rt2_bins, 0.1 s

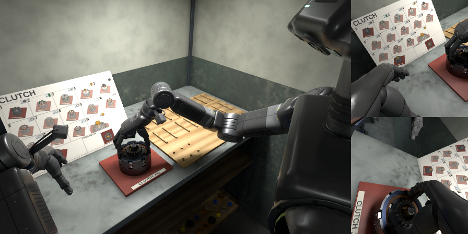R 554 -88 843, 1 0 -100, 76 65 1, 80, tips 15 -2 124, 24 94 125, 6 92 125, -10 40 66, -22 39 60. L 592 148 901, -17 -30 -94, -87 49 0, 96, tips 15 12 123, 21 -106 124, 4 -106 125, -13 -107 122, -28 -104 102. Base. Camera 132 371 1349, 41 -74 -52, -87 -50 2

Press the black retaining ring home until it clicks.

0 128 128 131 128 128 128 47 129 129 129 128 128 128 128 129 128 128 128 128 128 128 128 128 128 128 128 128 128 0 128 128 128 128 128 128 128 128 128 128 128 128 128 128 128 128 128 128
